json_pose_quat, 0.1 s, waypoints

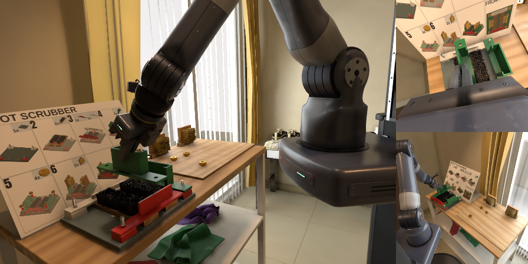R 570 20 155, 51 -40 -76, -60 -80 1, 5. Base. Camera 417 587 314, -4 -98 -20, -100 5 -6
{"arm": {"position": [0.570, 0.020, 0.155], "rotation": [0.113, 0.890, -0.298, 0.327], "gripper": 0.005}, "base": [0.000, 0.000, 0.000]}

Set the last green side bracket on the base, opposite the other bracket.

{"arm": {"position": [0.607, 0.109, 0.128], "rotation": [0.114, 0.885, -0.316, 0.321], "gripper": 0.000}}
